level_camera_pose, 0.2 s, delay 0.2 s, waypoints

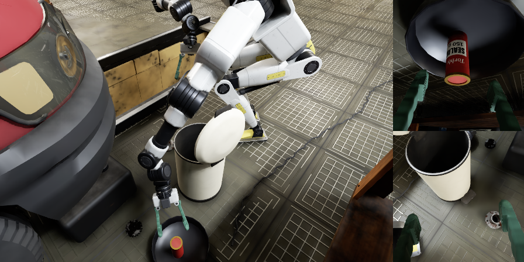R -31 587 972, -1 80 -60, -100 0 2, 124. L -95 922 353, 21 78 -59, 97 -10 21, 95. Camera 1083, 0 71 71, 100 0 0
R492647493499580440400500502124 L476731338521578441597490521095

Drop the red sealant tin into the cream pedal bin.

R492647493499579439400500502124 L478734336522566429597490521095
